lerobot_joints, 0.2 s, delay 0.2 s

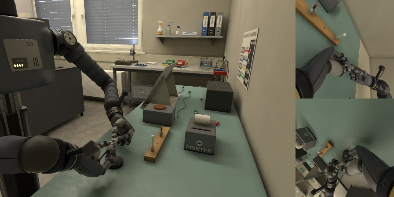R joints 50 41 -67 85 112 -51 88, 534 -45 929, -18 98 -1, 33 5 -94, 10, tips 15 34 124, 24 59 126, 6 59 125, -9 40 58, -21 39 53. L joints 22 40 -54 108 15 -19 144, 523 21 929, 24 -97 0, -82 -21 53, 4, tips 15 -37 124, 24 -55 126, 6 -57 125, -10 -43 56, -22 -42 50. Torso joints 734. Camera 853 -439 1244, -41 86 -29, 90 44 2
{"right_j1.pos": 50.5, "right_j2.pos": 41.1, "right_j3.pos": -67.4, "right_j4.pos": 85.2, "right_j5.pos": 111.8, "right_j6.pos": -50.5, "right_j7.pos": 87.9, "right_grip.pos": 10, "right_thumb_x.pos": 14.6, "right_thumb_y.pos": 33.9, "right_thumb_z.pos": 124.0, "right_index_x.pos": 24.2, "right_index_y.pos": 59.2, "right_index_z.pos": 125.6, "right_middle_x.pos": 6.2, "right_middle_y.pos": 58.7, "right_middle_z.pos": 125.4, "right_ring_x.pos": -9.0, "right_ring_y.pos": 39.8, "right_ring_z.pos": 58.4, "right_little_x.pos": -20.8, "right_little_y.pos": 39.0, "right_little_z.pos": 52.9, "left_j1.pos": 22.2, "left_j2.pos": 39.6, "left_j3.pos": -54.0, "left_j4.pos": 107.8, "left_j5.pos": 14.6, "left_j6.pos": -19.0, "left_j7.pos": 144.2, "left_grip.pos": 4, "left_thumb_x.pos": 14.9, "left_thumb_y.pos": -36.8, "left_thumb_z.pos": 124.3, "left_index_x.pos": 23.8, "left_index_y.pos": -54.7, "left_index_z.pos": 125.5, "left_middle_x.pos": 6.1, "left_middle_y.pos": -56.8, "left_middle_z.pos": 125.3, "left_ring_x.pos": -9.9, "left_ring_y.pos": -42.7, "left_ring_z.pos": 55.8, "left_little_x.pos": -21.9, "left_little_y.pos": -41.9, "left_little_z.pos": 50.4, "t1.pos": 733.9}

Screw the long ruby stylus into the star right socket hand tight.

{"right_j1.pos": 30.3, "right_j2.pos": 39.4, "right_j3.pos": -50.0, "right_j4.pos": 89.4, "right_j5.pos": 115.7, "right_j6.pos": -31.8, "right_j7.pos": 38.1, "right_grip.pos": 5, "right_thumb_x.pos": 14.6, "right_thumb_y.pos": 38.1, "right_thumb_z.pos": 125.0, "right_index_x.pos": 23.2, "right_index_y.pos": 57.5, "right_index_z.pos": 125.7, "right_middle_x.pos": 6.1, "right_middle_y.pos": 57.8, "right_middle_z.pos": 125.4, "right_ring_x.pos": -10.0, "right_ring_y.pos": 39.9, "right_ring_z.pos": 66.4, "right_little_x.pos": -20.8, "right_little_y.pos": 39.0, "right_little_z.pos": 59.9, "left_j1.pos": 22.2, "left_j2.pos": 39.6, "left_j3.pos": -54.0, "left_j4.pos": 107.7, "left_j5.pos": 14.6, "left_j6.pos": -19.1, "left_j7.pos": 144.2, "left_grip.pos": 0, "left_thumb_x.pos": 14.2, "left_thumb_y.pos": -49.7, "left_thumb_z.pos": 120.0, "left_index_x.pos": 22.8, "left_index_y.pos": -48.7, "left_index_z.pos": 123.1, "left_middle_x.pos": 5.8, "left_middle_y.pos": -50.6, "left_middle_z.pos": 122.9, "left_ring_x.pos": -10.1, "left_ring_y.pos": -43.0, "left_ring_z.pos": 55.7, "left_little_x.pos": -21.3, "left_little_y.pos": -41.1, "left_little_z.pos": 51.0, "t1.pos": 733.7}
